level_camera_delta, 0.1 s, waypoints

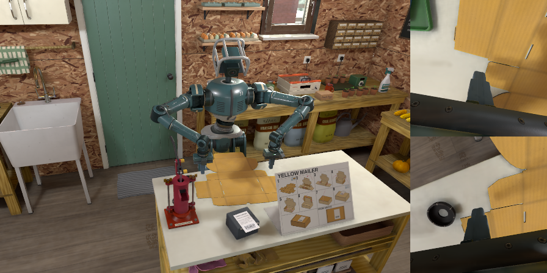R 17 1036 1383, 1 100 0, 99 -1 17, 0. L 437 1033 1448, 1 100 0, -99 1 -15, 0. Base. Camera 1090, 2 50 87, 100 -3 0

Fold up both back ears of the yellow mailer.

R507530501500499501500 L499532500499498500500 B500500500
